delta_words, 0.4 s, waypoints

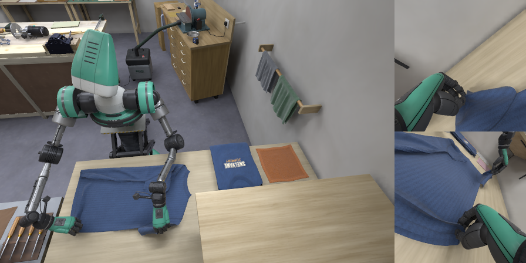R -612 1106 264, 2 100 -5, 99 -1 11, 1, tips 17 45 121, 20 60 125, 5 60 124, -13 56 122, -28 58 110. L -162 1034 249, 2 100 -9, -12 9 99, 0, tips 18 -47 121, 22 -60 126, 4 -51 123, -13 -50 122, -28 -52 109. Base. Camera 1126, 2 77 64, 100 -2 0

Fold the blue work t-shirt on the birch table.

R left 2 up 30 away 20 tipnear 9 close 1t501519491i500484494m500493498r500499500l500499500 L left 4 up 38 away 33 tipaway 1t501481490i498519493m501503498r500500500l500499500 B499500500
